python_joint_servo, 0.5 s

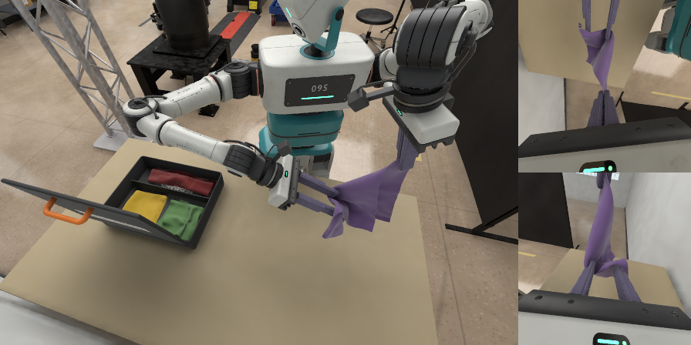R joints 98 58 -96 117 -58 30 -32, 467 -27 265, 25 85 -46, 96 -28 0, 44. L joints 136 -2 -114 53 126 -115 -45, 471 89 412, 0 35 -94, -100 -1 0, 2. Torso joints 395. Base. Camera 746 -230 780, -61 4 -79, 10 99 -2
right.servo_j([1.709, 1.009, -1.682, 2.037, -1.010, 0.519, -0.558])
right.gripper.move(0.044)
left.servo_j([2.370, -0.031, -1.998, 0.931, 2.200, -2.013, -0.778])
left.gripper.move(0.002)
torso.move(0.395)
base.move(0.000, 0.000, 0.000)

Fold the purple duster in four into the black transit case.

right.servo_j([1.505, 1.162, -1.565, 2.060, -0.836, 0.527, -0.865])
left.servo_j([2.370, -0.029, -1.997, 0.934, 2.201, -2.011, -0.774])
left.gripper.move(0.000)
